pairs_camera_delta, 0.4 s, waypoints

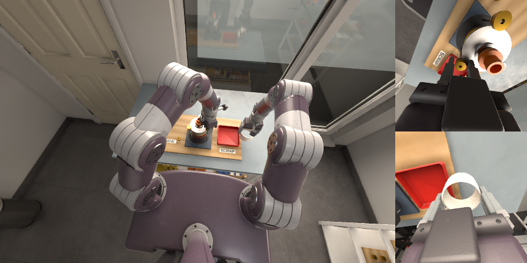R 304 3 896, 0 49 87, 99 11 -6, 84. L 57 -15 805, 1 49 87, -34 -82 46, 33. Base. Head 7 60. Camera 885, 0 -49 -87

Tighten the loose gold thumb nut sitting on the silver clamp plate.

R: position x=+0 y=+0 z=+0 grip=-10 | L: position x=+0 y=+0 z=+0 rotation rx=-0.1 ry=-9.4 rz=-16.3 grip=-33 | base forward=+0 left=+0 turn_left=+0.0
